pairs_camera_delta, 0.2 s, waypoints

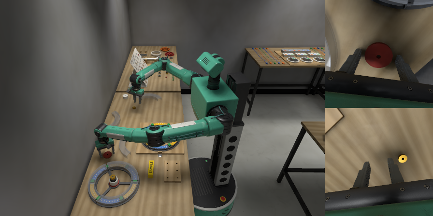R -203 -52 1766, 1 82 58, -90 -24 35, 37. L -372 308 1451, 1 82 58, -92 23 -30, 73. Base. Camera 1104, -1 -82 -58

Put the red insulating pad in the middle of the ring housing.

R: position x=+0 y=+0 z=+0 | L: position x=+0 y=+1 z=+2 rotation rx=+0.0 ry=-0.1 rz=+0.1 | base forward=+0 left=+0 turn_left=+0.0
